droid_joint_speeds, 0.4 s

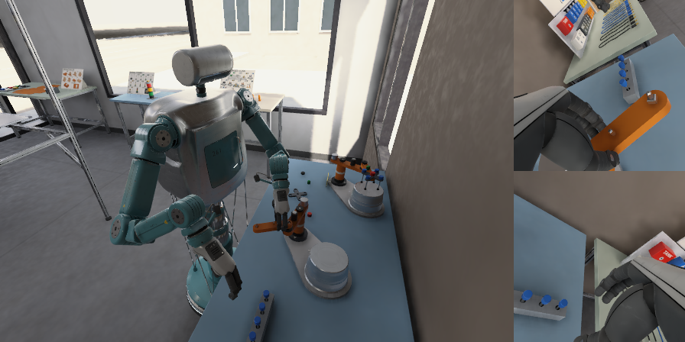R joints 14 41 6 119 32 -92 24, 450 -395 253, 0 0 -100, 98 -20 0, 59, tips 15 10 124, 21 84 125, 4 84 126. L joints 40 7 -54 101 28 -77 16, 426 -68 186, -2 -5 -100, -69 73 -2, 26, tips 15 -26 124, 20 -67 126, 4 -67 125. Torso joints 399. Base. Camera 761 -677 852, -49 70 -53, 83 56 -3

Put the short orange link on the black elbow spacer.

[0.00, 0.00, 0.00, 0.00, 0.00, 0.00, 0.00, 0.38, 0.000, 0.000, 0.000, 0.000, 0.000, 0.000, 0.000, 0.000, 0.000, -0.02, 0.00, -0.01, -0.02, -0.01, 0.04, -0.01, 0.89, 0.000, 0.000, 0.000, 0.000, 0.000, 0.000, 0.000, 0.000, 0.000, 0.000, 0.000, 0.000, 0.000]
